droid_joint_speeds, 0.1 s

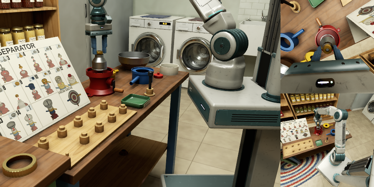R joints 46 38 35 90 -24 62 -132, 553 -213 192, -1 0 -100, 80 60 -1, 40. Torso joints 437. Base. Camera 452 1053 451, -7 -94 -34, -100 6 3

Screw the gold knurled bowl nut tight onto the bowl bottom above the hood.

[0.26, 0.06, 0.36, 0.06, -0.26, 0.01, -1.48, 0.64, 0.000, 0.000, 0.000, 0.00]
